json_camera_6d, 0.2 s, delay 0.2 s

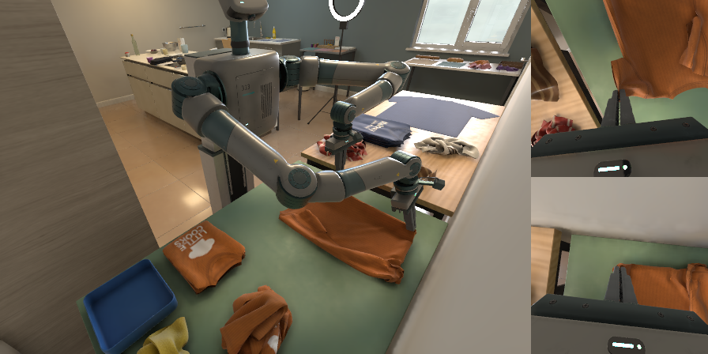R 503 169 841, 37 79 48, -67 59 -45, 3. L 310 -24 1018, 13 79 60, -83 42 -36, 4. Base. Camera 699, -4 -82 -57
{"right": {"position": [0.503, 0.169, 0.841], "rotation": [0.643, 0.156, -0.750, -0.671, 0.588, -0.452], "gripper": 0.003}, "left": {"position": [0.310, -0.024, 1.018], "rotation": [0.538, 0.454, -0.710, -0.832, 0.421, -0.361], "gripper": 0.004}, "base": [0.000, 0.000, 0.000]}

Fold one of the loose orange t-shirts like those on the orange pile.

{"right": {"position": [0.487, 0.170, 0.821], "rotation": [0.627, 0.180, -0.758, -0.654, 0.650, -0.387], "gripper": 0.000}, "left": {"position": [0.273, -0.023, 0.972], "rotation": [0.625, 0.406, -0.667, -0.762, 0.501, -0.409], "gripper": 0.006}, "base": [0.000, 0.000, 0.000]}
